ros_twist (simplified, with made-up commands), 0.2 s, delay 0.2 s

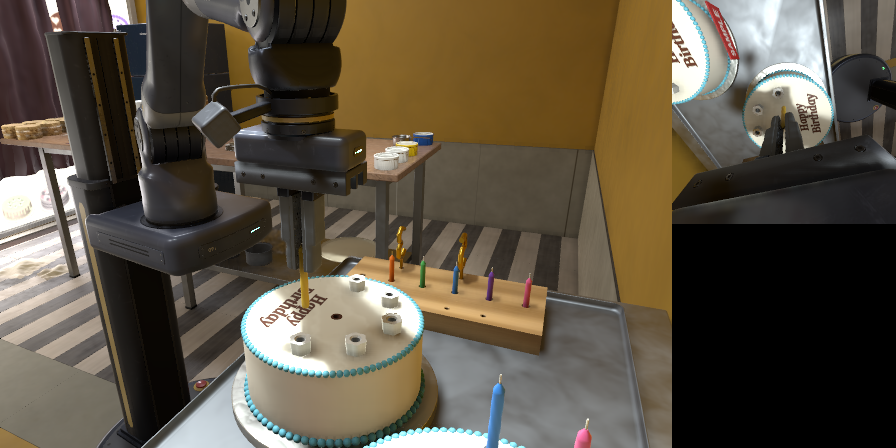R 574 -260 194, -1 0 -100, -99 -13 1, 7. Base. Camera 825 -585 378, -52 78 -35, 84 54 -2

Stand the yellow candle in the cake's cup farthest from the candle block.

twist: {linear: {x: -0.001, y: -0.007, z: -0.020}, angular: {x: 0.00, y: 0.00, z: 0.00}}
gripper: {position: 0.007}
cmd_vel: {linear: {x: 0.000, y: 0.000}, angular: {z: 0.00}}
